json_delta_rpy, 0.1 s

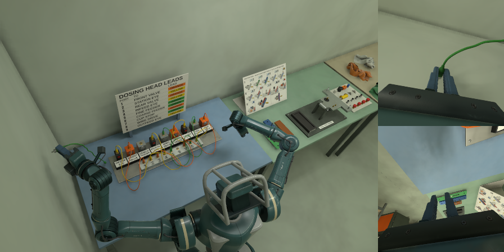R 491 -309 210, 6 -42 -91, 99 12 1, 20. L 342 609 613, 80 60 -2, -2 -1 -100, 13. Base. Camera -305 379 1451, 58 -25 -77, -31 -95 7

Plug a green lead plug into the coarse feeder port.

{"left": {"grip": 0.09}, "base": {"forward": -9.8, "left": -6.7, "turn_left": 1.0}}
